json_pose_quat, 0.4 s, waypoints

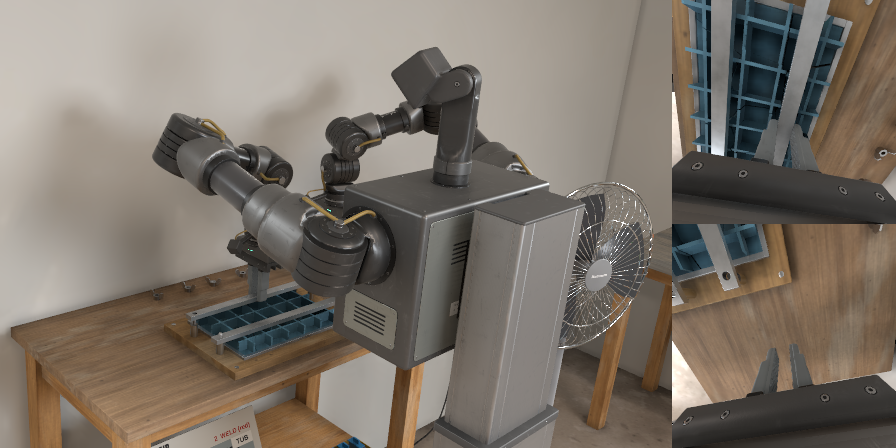R 527 -215 100, 0 0 -100, 100 -1 0, 17. L 482 54 72, 0 0 -100, 100 -1 0, 19. Base. Camera -739 1078 808, 66 -67 -33, -69 -72 8
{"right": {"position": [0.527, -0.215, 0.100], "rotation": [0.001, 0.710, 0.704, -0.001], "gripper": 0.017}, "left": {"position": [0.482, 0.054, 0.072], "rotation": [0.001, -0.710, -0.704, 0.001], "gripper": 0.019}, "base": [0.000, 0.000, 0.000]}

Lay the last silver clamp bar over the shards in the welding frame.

{"left": {"position": [0.482, 0.054, 0.063], "gripper": 0.000}}
